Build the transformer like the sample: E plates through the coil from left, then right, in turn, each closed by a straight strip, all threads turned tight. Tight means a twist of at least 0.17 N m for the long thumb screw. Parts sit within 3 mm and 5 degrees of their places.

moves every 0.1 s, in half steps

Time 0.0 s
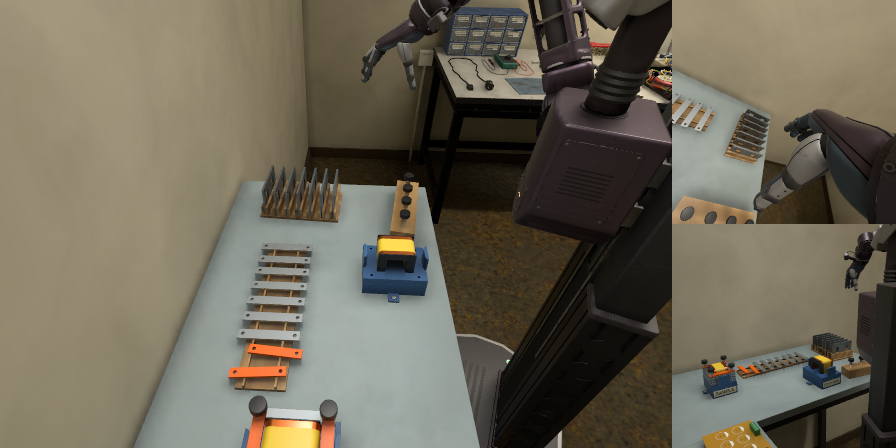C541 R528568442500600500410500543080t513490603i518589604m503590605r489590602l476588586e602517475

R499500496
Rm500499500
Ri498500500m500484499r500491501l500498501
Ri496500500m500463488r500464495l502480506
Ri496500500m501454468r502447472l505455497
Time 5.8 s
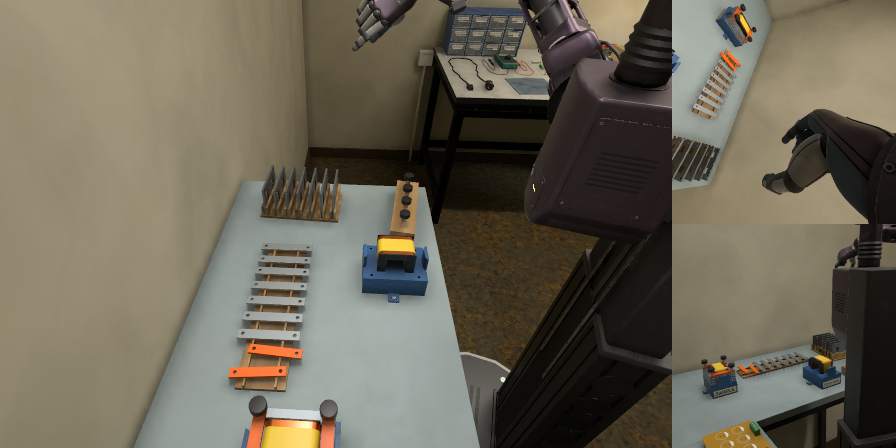C541 R516551443444575535447500415031t513509604i513569605m505536562r492533556l482532550e603526485

R502566536512452521500e542582540
R499592528508464517500
R500606520505476512500
R500616514505484508500
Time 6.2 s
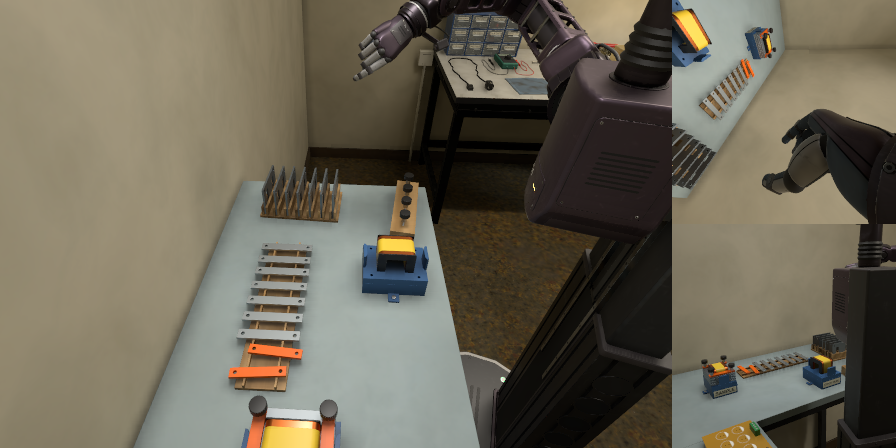C541 R516569448430567524467500406031t513509604i513569605m505536562r492533556l482532550e609542491

R499618512505486506500
R501618512503486506500e513544509
R501614512501488506500e511538507
R501614512501488506500
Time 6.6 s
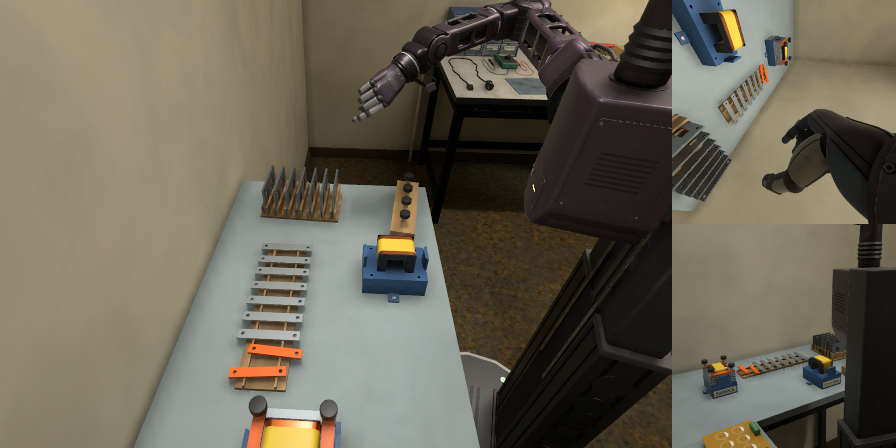C541 R515589451426564519475500403031t513509604i513569605m505536562r492533556l482532550e611551493

R499616512503488506500
R500616514503488506500
R500616514503488506500
R499610512503488506500
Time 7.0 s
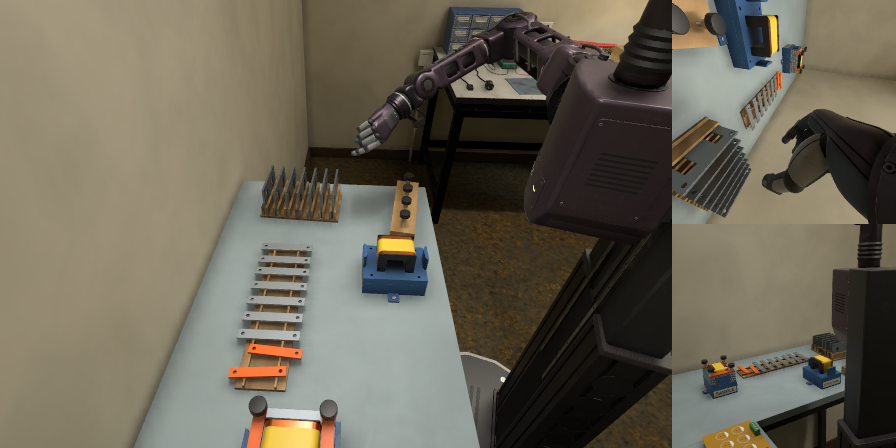C541 R515615454422561513484500401031t513509604i513569605m505536562r492533556l482532550e609561494

R501608512503488506500
R497604510501490506500
R491600507501492506500
R484588504500494504500
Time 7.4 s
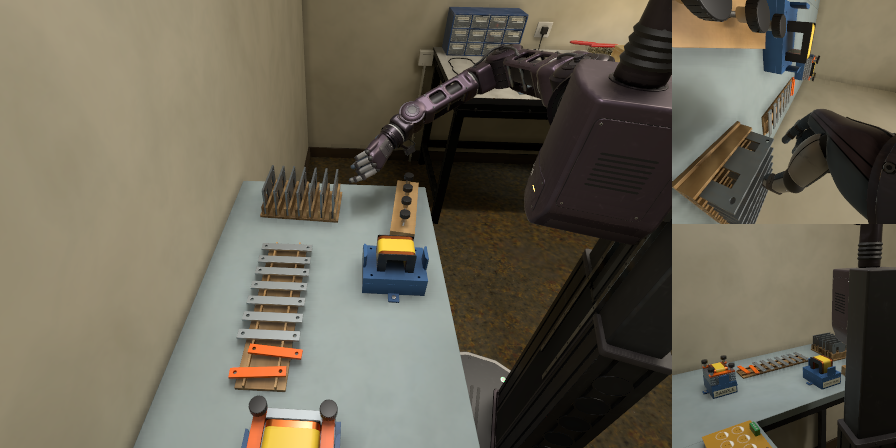C541 R514635456419557508490500400031t513509604i513569605m505536562r492533556l482532550e608578492

R480570502e486570479
R484542500e490546485
R494520499
hold
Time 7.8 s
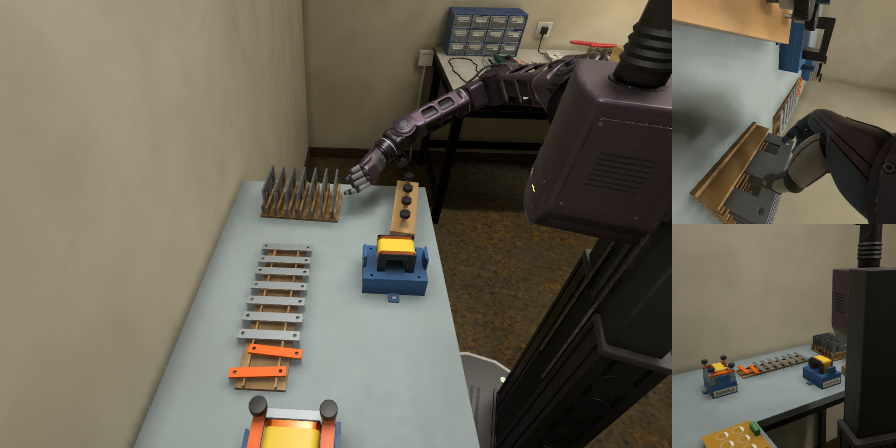C541 R511643457418557507491500400031t513509604i513569605m505536562r492533556l482532550e606588489

hold
hold
R500498496
hold
hold
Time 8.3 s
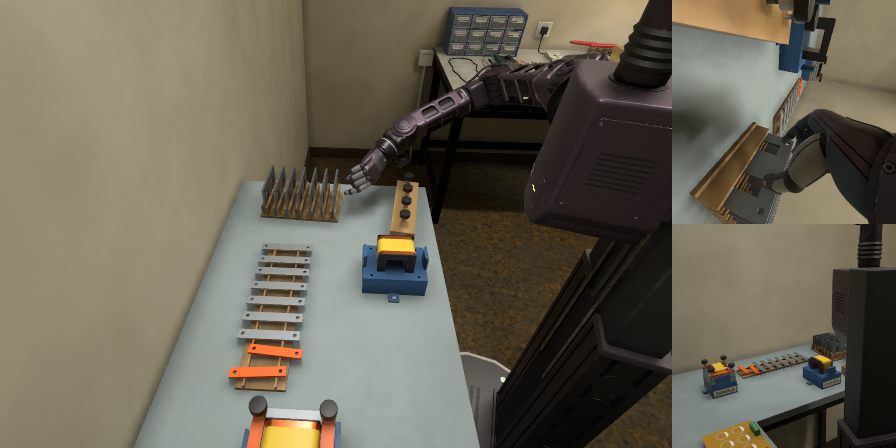C541 R511643457418557507491500400031t513509604i513569605m505536562r492533556l482532550e606588489

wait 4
R500498496
hold
hold
hold
R484514502500502500500
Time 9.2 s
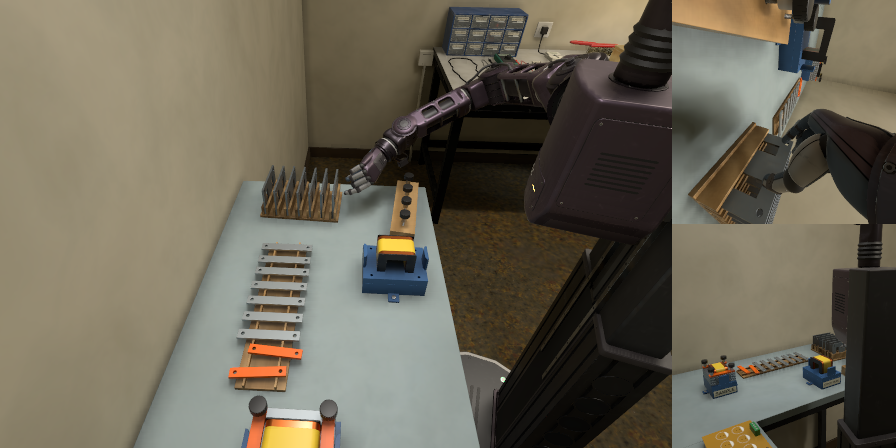C541 R511643456418557507491500400031t513509604i513569605m505536562r492533556l482532550e606588489

R468530503500504498500
R460536504
R462530504e472538479
R478518500e484526486
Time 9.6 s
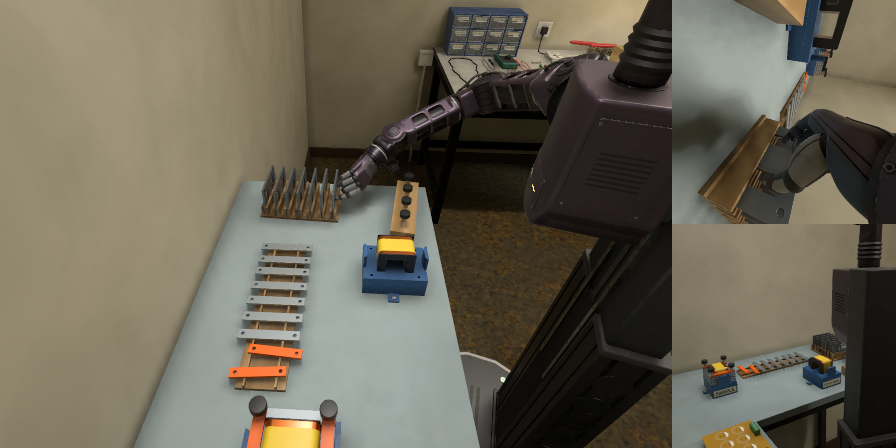C541 R504649458419558508490500401031t513509604i513569605m505536562r492533556l482532550e600594486

hold
R500498498
hold
hold
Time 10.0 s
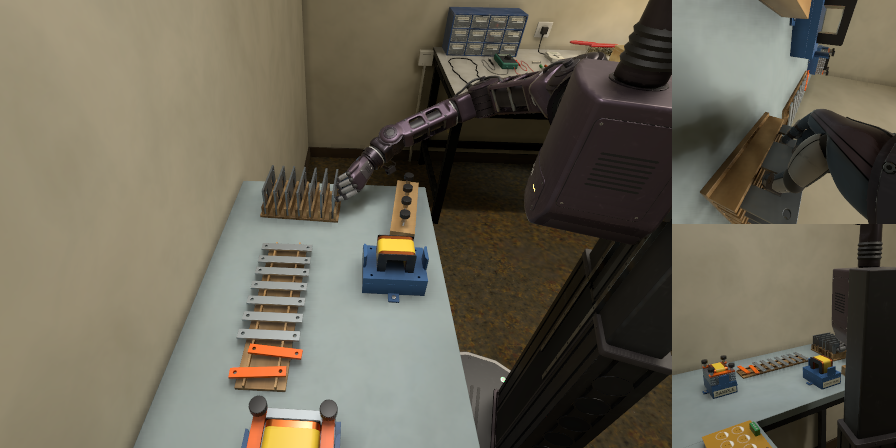C541 R503649458419558509489500401031t513509604i513569605m505536562r492533556l482532550e599595485

hold
R500500498500502502500t500505500i500495500
hold
Rt500505500i500495500
Rt500504500i500495500
